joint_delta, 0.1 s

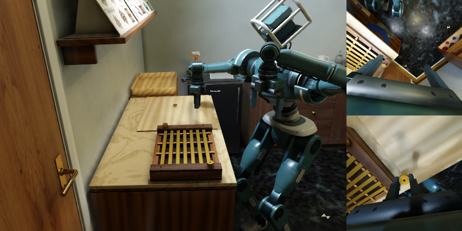R joints 68 60 -57 125 88 -107 -66, 364 -247 137, 0 0 -100, -79 -62 0, 25. L joints 122 57 -94 102 -68 108 -132, 410 281 300, -1 0 -100, 0 100 0, 110. Torso joints 378. Base. Camera 1159 986 708, -43 -81 -39, -88 48 -4

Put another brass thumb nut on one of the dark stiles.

R593413389468506531418475 L499501500501500499500500 B500500500
